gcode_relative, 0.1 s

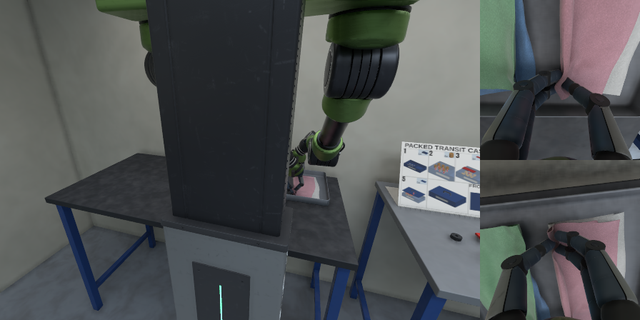R 727 -114 24, 22 -3 -97, -1 -100 2, 0, tips 0 -16 144, 12 0 145, -12 -3 145. L 532 -111 24, 17 -6 -98, -1 -100 6, 0, tips 0 9 146, 12 -5 147, -12 -5 147. Base. Camera -477 -129 577, 89 26 -38, 28 -96 1

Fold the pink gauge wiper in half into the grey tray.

T1 G91 G1 X0.2 Y-1.4 Z2.8
T2 G91 G1 X0.0 Y-1.5 Z3.2
